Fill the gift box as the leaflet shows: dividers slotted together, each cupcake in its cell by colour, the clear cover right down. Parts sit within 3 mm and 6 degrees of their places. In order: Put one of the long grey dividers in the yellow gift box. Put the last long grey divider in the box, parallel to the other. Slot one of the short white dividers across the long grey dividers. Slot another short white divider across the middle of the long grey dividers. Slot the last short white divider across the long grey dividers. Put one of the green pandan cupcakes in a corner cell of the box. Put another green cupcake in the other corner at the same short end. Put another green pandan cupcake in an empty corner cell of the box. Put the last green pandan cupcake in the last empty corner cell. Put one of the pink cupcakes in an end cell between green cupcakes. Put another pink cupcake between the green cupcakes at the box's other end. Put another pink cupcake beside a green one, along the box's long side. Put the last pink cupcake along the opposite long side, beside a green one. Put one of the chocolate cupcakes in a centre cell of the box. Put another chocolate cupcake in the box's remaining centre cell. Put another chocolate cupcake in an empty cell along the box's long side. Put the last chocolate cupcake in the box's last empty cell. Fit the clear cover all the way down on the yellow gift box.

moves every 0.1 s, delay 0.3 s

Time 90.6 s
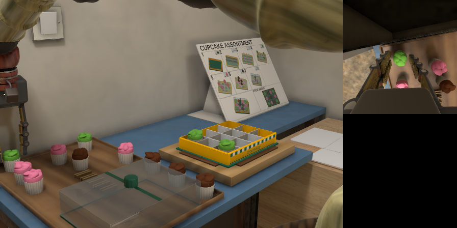C516 R401584463492599509581501559044e473486379

hold
hold
R501490497
R502479498
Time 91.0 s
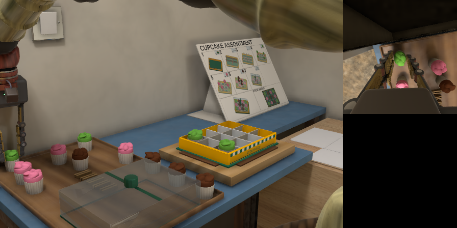C516 R401584463492599509581501559033e473485379

R505464499
R511457501
R523459506
R537471509
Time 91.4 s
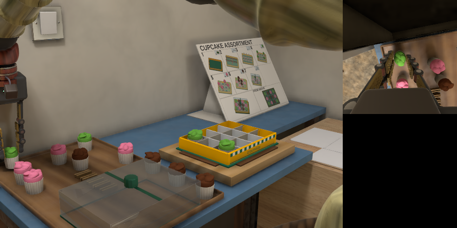C516 R401581463492599510581501559032e473483379

R546485512
R550493514
R551498514
R550497515
